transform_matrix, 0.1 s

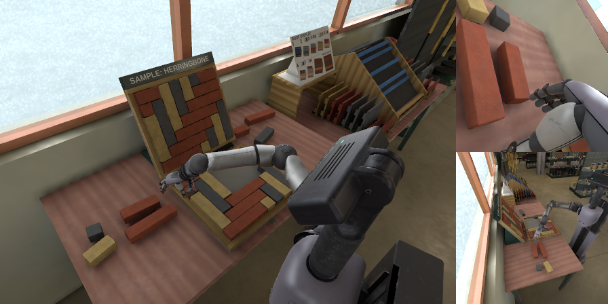R 603 -127 895, 2 0 -100, 94 33 2, 74, tips 13 -4 105, 18 83 106, 3 82 105, -11 83 102. Base. Camera 100 357 1720, 37 -65 -66, -84 -54 6
matrix: -0.333 0.943 0.019 0.603 0.943 0.333 0.004 -0.127 -0.003 0.019 -1.000 0.895; gripper: 0.074; thumb: 0.013 -0.004 0.105; index: 0.018 0.083 0.106; middle: 0.003 0.082 0.105; ring: -0.011 0.083 0.102
base: 0.000 0.000 0.000

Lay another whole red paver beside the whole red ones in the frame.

matrix: -0.113 0.994 0.003 0.612 0.994 0.113 0.000 -0.086 0.000 0.003 -1.000 0.896; index: 0.018 0.083 0.105; middle: 0.003 0.083 0.105
